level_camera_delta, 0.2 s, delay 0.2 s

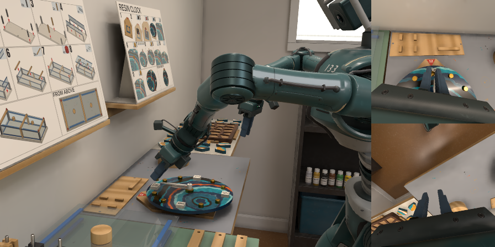R 222 342 1373, -16 98 10, -51 0 -86, 24. L -74 402 1081, -53 80 29, 47 0 88, 11. Base. Camera 482, 1 22 97, 100 -2 0

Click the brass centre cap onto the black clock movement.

R500500500 L589492484500500499489 B500500500
